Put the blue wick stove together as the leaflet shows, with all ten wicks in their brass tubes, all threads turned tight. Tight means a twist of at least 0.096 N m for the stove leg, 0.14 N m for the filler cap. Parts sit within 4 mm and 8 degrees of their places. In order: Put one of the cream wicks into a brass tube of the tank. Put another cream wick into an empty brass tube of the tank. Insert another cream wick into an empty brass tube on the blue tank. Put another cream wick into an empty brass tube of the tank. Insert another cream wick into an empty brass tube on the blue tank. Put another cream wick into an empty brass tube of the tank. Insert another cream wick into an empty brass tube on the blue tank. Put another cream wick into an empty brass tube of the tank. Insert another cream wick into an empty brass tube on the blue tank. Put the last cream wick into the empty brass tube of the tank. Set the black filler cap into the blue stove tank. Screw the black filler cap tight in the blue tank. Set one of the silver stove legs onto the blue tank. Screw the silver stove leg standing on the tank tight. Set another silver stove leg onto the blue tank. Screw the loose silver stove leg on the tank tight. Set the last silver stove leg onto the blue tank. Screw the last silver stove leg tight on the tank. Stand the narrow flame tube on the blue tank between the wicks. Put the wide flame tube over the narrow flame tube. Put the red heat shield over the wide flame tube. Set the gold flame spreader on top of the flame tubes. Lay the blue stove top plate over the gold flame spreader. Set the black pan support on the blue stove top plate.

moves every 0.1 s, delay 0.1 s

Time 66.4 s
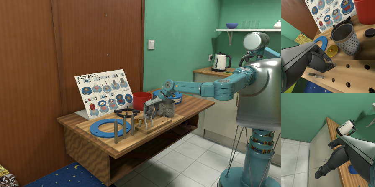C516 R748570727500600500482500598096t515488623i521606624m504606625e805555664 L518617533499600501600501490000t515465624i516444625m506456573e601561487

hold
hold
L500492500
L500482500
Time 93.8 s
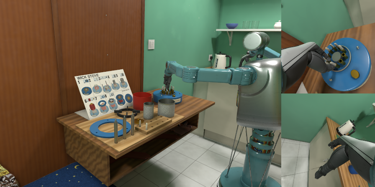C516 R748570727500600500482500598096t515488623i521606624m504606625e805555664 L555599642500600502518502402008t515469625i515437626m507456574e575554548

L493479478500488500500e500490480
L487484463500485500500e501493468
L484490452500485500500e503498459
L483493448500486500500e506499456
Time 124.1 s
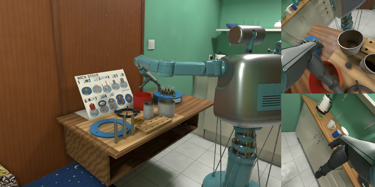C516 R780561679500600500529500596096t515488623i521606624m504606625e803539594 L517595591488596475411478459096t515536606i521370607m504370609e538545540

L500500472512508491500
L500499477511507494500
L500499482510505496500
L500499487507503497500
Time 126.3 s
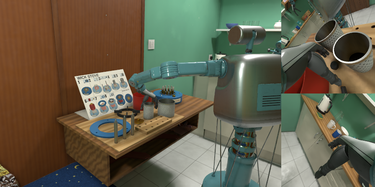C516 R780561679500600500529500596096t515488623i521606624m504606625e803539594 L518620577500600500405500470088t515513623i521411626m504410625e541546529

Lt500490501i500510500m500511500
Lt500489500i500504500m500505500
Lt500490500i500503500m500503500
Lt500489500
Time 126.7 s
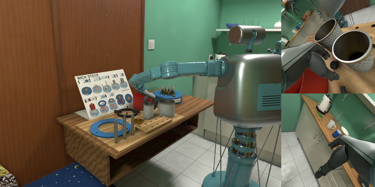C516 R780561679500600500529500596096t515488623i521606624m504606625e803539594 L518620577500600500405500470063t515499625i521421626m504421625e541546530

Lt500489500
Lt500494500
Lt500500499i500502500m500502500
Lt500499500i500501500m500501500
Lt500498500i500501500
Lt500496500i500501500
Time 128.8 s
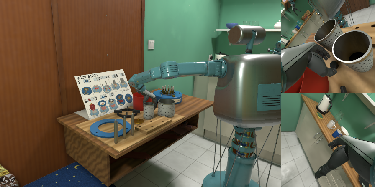C516 R780561679500600500529500596096t515488623i521606624m504606625e803539594 L518620577500600500405500470046t515484624i521423626m504423625e541546530

L500516500t500495500i500505500m500505500
L500512500i500506500m500505500
L500507500t500496500i500506500m500505500
Lt500496500i500506500m500505500
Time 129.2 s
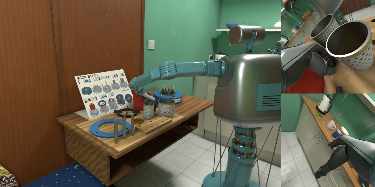C516 R780561680500600500529500596096t515488623i521606624m504606625e803539594 L518626577501600500405501470038t515480624i521427626m504428625e540547532

Lt500496500i500506500m500505500
Lt500495500i501506500m500505500
Lt500494500i500507500m500505500
Lt499494500i500507500m500505500
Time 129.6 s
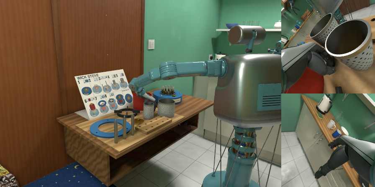C516 R780561679500600500529500596096t515488623i521606624m504606625e803539594 L518626578500600500405500470030t516478625i521433626m504434625e540547533

Lt499498500m500503500
Lt500493498i500505498m500501499
Lt501487497i500507497m500502498
Lt501483496i500509497m500504498
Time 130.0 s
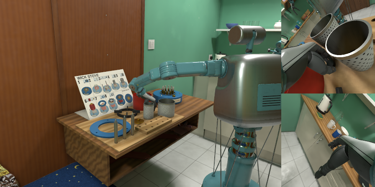C516 R780561679500600500529500596096t515488623i521606624m504606625e803539594 L518626578501600500405501470027t515478625i521437626m504436626e540547533

Lt501485496
Lt501485496i499509497
hold
hold
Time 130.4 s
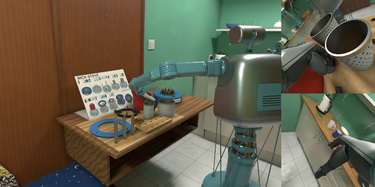C516 R780561679500600500529500596096t515488623i521606624m504606625e803539594 L518626578500600500405500470025t515476624i522437626m504436625e540547533

hold
hold
L500493500
L500484501
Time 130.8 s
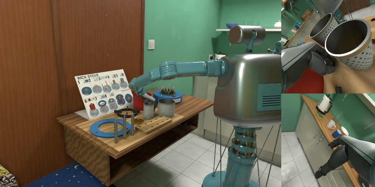C516 R780561679500600500529500596096t515488623i521606624m504606625e803539594 L518626577501600500405500470025t515476624i521437625m504436625e540547533

L501472500
L502464501500499500500
L507464507500494500500
L514469515500489500500
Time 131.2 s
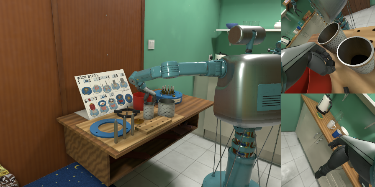C516 R780561679500600500529500596096t515488623i521606624m504606625e803539594 L519614578500600500405500468025t515476624i521437625m504436625e541545528

L523474524500487500500
L530478532500487500500
L534483537500488499500e502501496
L536486538500489499500e499502502
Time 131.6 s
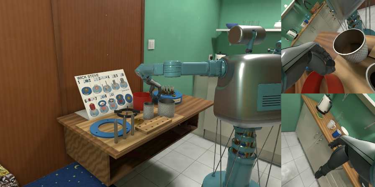C516 R780561679500600500529500596096t515488623i521606624m504606625e803539594 L529603589500600500413499451025t515476624i521437625m504436625e544543523

L537489539501489499500e497502506
L537491539501490500500
L537493539501490500500
L537496539500490499500
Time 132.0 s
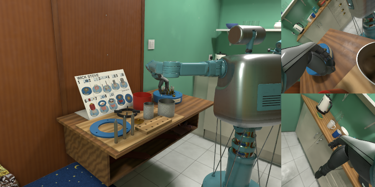C516 R780561679500600500529500596096t515488623i521606624m504606625e803539594 L545599606499600500421499439025t515476624i521437625m504436625e543544525

L538499539500489499500
L537501539500488500500
L535506536501487500500
L530512532501487499500
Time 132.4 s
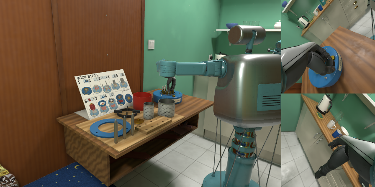C516 R780561679500600500529500596096t515488623i521606624m504606625e803539594 L561598622500600499432499426025t515476624i521437625m504436625e539545535

L520516521500488499500
L511518510500491500500t502485497m500505498
L504517503501495500500
L501513501
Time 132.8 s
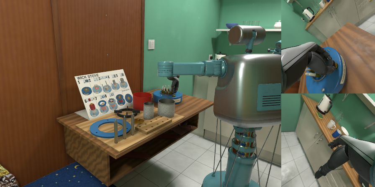C516 R780561680500600500529500596096t515488623i521606624m504606625e803539594 L569605630500600500444500417025t515476624i521437625m504436625e537546543

L499507500500499500500
hold
hold
L500500500
hold
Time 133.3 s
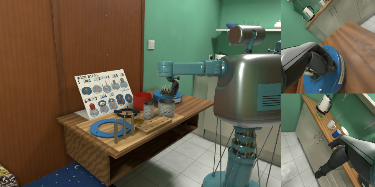C516 R780561680500600500529500596096t515488623i521606624m504606625e803539594 L568608630500600500445500416024t516476624i521437625m504436625e537547543

hold
L500502501
L500503502
hold
L500501500
L500503500
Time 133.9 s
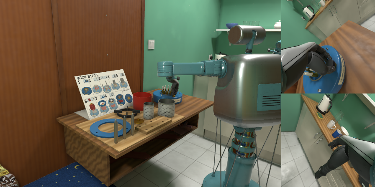C516 R780561680500600500529500596096t515488623i521606624m504606625e803539594 L568609631500600500445500416024t516476624i521437625m504436625e537547544

L500505500
L500506500
L500505500
hold
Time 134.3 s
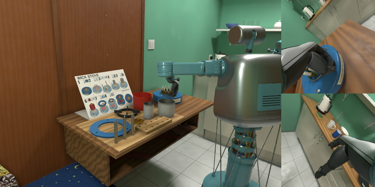C516 R780561680500600500529500596096t515488623i521606624m504606625e803539594 L568610631500600500445500416024t516476624i521437625m504436625e537547544

hold
hold
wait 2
L500500500500512500500t501479495i499514496m501506498
L500501499500526500500t501478494m501507498
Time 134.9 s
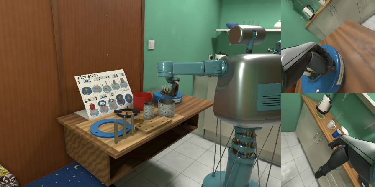C516 R780561679500600500529500596096t515488623i521606624m504606625e803539594 L568611631500600500444500417024t516476624i521437625m504437625e537547544

L500501499500539500500t501478494i499515495
L499501499500549500500
L499501499500556500500m500507497
L499501499500558500500e502510550
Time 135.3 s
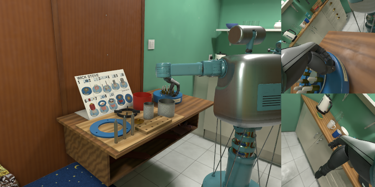C516 R780561679500600500529500596096t515488623i521606624m504606625e803539594 L568611630501600500406500465024t516475625i521437626m504437625e536550554

L499501499500559501500
L498501500500559501500
L498501500500558501500
L498501500500558501500e513502541
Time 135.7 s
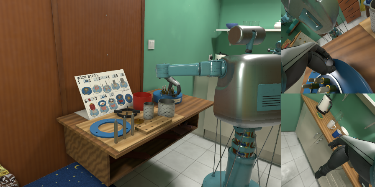C516 R780561679500600500529500596096t515488623i521606624m504606625e803539595 L568611630501600500412501548024t516475625i521437626m504437625e538554574

L498501501500559501500
L498501502500559501500e512489531
L499501502501558501500e510475526
L499501502501557501500t500482495i500512496m501505498e510466522
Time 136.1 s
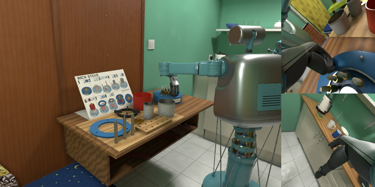C516 R780561679500600500529500596096t515488623i521606624m504606625e803539594 L567611630501600500478501598024t516475625i521437626m504437625e543554589

L498501502501548501500t500493499i500505499m500502500e508473514
L499500502500536501500t500501500i499500500m500499500e505480507
L499501501500520500500t500502500i499499500
L499501501t500502500i500499500m500499500
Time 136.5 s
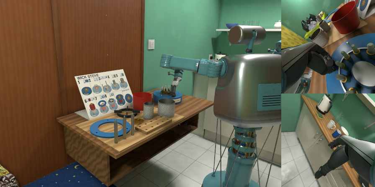C516 R780561679500600500529500596096t515488623i521606624m504606625e803539594 L567611630500600499539501592027t517477625i521435626m504435625e546543595

L500500501501501500500t500502500i500498500m500498500
L500500501t500504500i500495500m500494500
Lt499503500i500491499m500492500
Lt499501500i500494499
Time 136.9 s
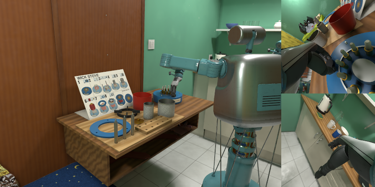C516 R780561679500600500529500596096t515488623i521606624m504606625e803539594 L567611630500600500542500591034t516480625i521431626m504431625e546542596

Li500498500m500497500
L500500500500499500500t499499500
L500500499500491500500
L500500499500479500500e499499498
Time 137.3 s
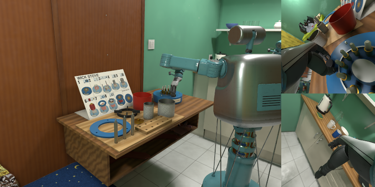C516 R780561679500600500529500596096t515488623i521606624m504606625e803539594 L567611631500600500540500592038t515480625i521427626m504427625e546542596

L500500499500465500500
L501500500500454500500
L501500499500449500500e493504488
L500500499500448500500
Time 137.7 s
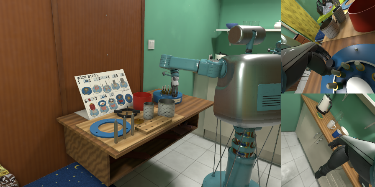C516 R780561680500600500529500596096t515488623i521606624m504606625e803539594 L567611630500600500486500599038t515479625i521427626m504427625e545543594

L500500499500447500500
L501500500500447500500
L501500500500448500500e487502464
L501500500500448499500
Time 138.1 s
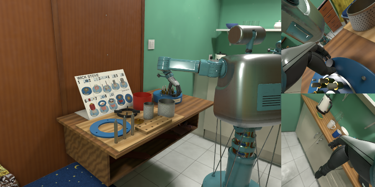C516 R780561680500600500529500596096t515488623i521606624m504606625e803539594 L568611630500600500420499560037t515479625i521427626m504427625e540545583

L501500500500447499500
L501499500500447500500
L500500500500448500500
L501500500500448500500
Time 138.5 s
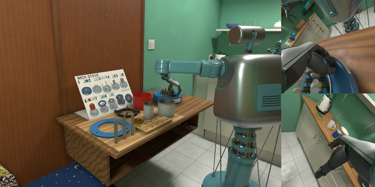C516 R780561679500600500529500596096t515488623i521606624m504606625e803539595 L568611630500600500401500487037t515479625i521427626m504427625e536547565

L501500500500449500500
L501499501500451499500t500498500i501503500m500501500
L500499501500459499500t500494500i501507500m500505500
L500500501500468499500
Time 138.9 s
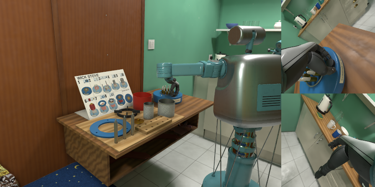C516 R780561679500600500529500596096t515488623i521606624m504606625e803539595 L568611630500600500435500424035t515478625i521429626m504427625e536549547

L500500501500480500500t500494500i500507500m500505500
L501500500500491500500t501500500i500502500m500505500
Lm500505500
Lm500505500
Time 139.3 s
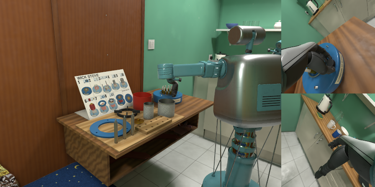C516 R780561679500600500529500596096t515488623i521606624m504606625e803539595 L568611631500600500455500411028t514477625i522434626m504434625e537550542

Lt501495499i499505499m500501500
Lt501486497i499509497m501502498
Lt501481495i499512496m501504497
L500500500500508500500
L500500500500518500500t501483496m500505499
L500500500500531500500
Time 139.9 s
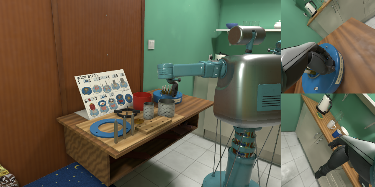C516 R780561679500600500529500596096t515488623i521606624m504606625e803539595 L568611630500600500448500415025t515475624i521435626m504435625e537550543

L499500499500541500500
L499500499500548500500t501483495i499512496e496493536
L499500500500551500500t501481495i499514496m500506498
L499500500501553500500t502479494i499515495m501507497e501491549
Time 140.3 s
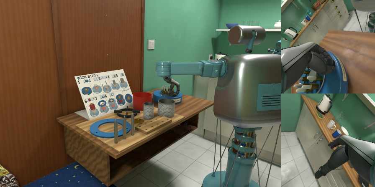C516 R780561680500600500529500596096t515488623i521606624m504606625e803539594 L568611630500600499408500460025t515474624i521435626m504435625e536548553

L499500500501553500500t501478494i499516495
L499500500500553500500
L499500500500553500500m500507497e510496546
L499500501500553501500
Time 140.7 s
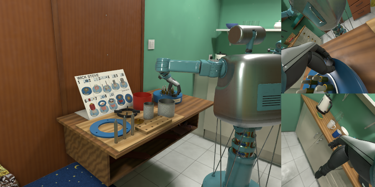C516 R780561680500600500529500596096t515488623i521606624m504606625e803539594 L568611630501600500406501535024t514474625i521435626m504435625e537546573

L499500501500553501500e514494539
L499500501501553501500
L499500501501553501500
L500500501500553501500e511495521
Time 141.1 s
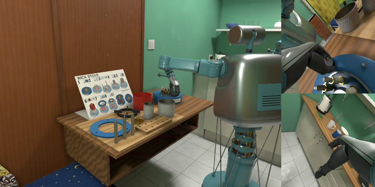C516 R780561679500600500529500596096t515488623i521606624m504606625e803539594 L567611630501600500458500591024t514474625i521435626m504435625e543544589

L500500501500553500500
L500500501500547500500t500489498i500508498m500504499
L500500501501537500500t499500500i500501500m500500501e503496505
L500500501501523500500t500501500i500499500m500499500
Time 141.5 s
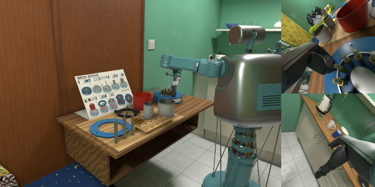C516 R780561679500600500529500596096t515488623i521606624m504606625e803539594 L567612630500600499528501596025t514475625i521435626m503435625e546543595

L500500501500510500500t500501500i500498500m500498500
Lt500502499i500498499m500498499
Lt500502500i500498500m500497500
Lt500505500i500494500m501494500
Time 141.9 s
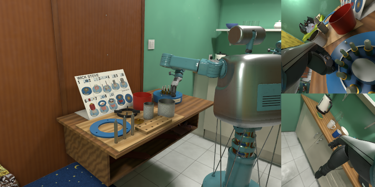C516 R780561679500600500529500596096t515488623i521606624m504606625e803539594 L567611631500600499541500591030t514477624i521432626m503432625e547541596

Lt501503500i500495500
Lt501501500
Lm500499500
L500500500500494500500
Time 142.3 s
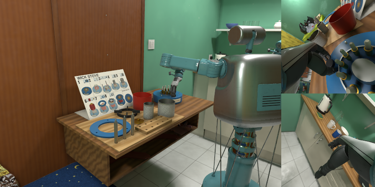C516 R780561679500600500529500596096t515488623i521606624m504606625e803539595 L567611631500600500541500591038t515480625i521427626m504427626e547542596

L500500499500484500500
L500500499500471500500
L500500499500458500500e496502493
L500500499500450500500
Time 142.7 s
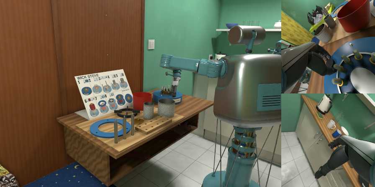C516 R780561680500600500529500596096t515488623i521606624m504606625e803539595 L567612630500600500511500599038t515480625i521427626m504427626e546543595

L500500499500448500500
L500501500500448500500e489504478
L501500500500448500500i500501500
L501499500500448500500
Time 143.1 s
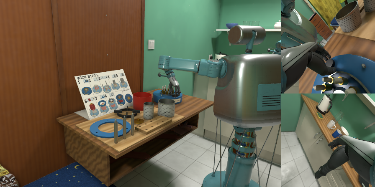C516 R780561680500600500529500596096t515488623i521606624m504606625e803539594 L567612630500600500439500579038t515479625i521427626m504427626e542544588

L501500499500447500500
L501500499500447500500e489502458
L501500500500448500500
L501500500500448500500
